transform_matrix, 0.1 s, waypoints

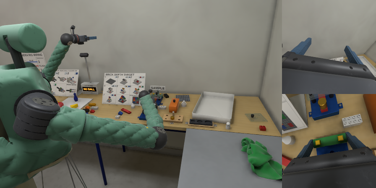R 850 277 45, 47 45 -76, 69 -73 0, 103. L 548 634 628, 93 37 -7, 37 -93 -2, 110. Base. Camera 133 -950 767, 43 82 -39, 87 -49 -9
right matrix: 0.551 0.686 0.475 0.850 0.517 -0.728 0.451 0.277 0.655 -0.003 -0.756 0.045; gripper: 0.103
left matrix: 0.074 0.372 0.925 0.548 0.010 -0.928 0.372 0.634 0.997 -0.018 -0.072 0.628; gripper: 0.110
base: 0.000 0.000 0.000

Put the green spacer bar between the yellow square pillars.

right matrix: 0.551 0.686 0.475 0.849 0.517 -0.728 0.451 0.277 0.655 -0.003 -0.755 0.041; gripper: 0.093
left matrix: 0.073 0.372 0.925 0.548 0.010 -0.928 0.372 0.634 0.997 -0.018 -0.071 0.628
base: 0.000 0.000 0.001
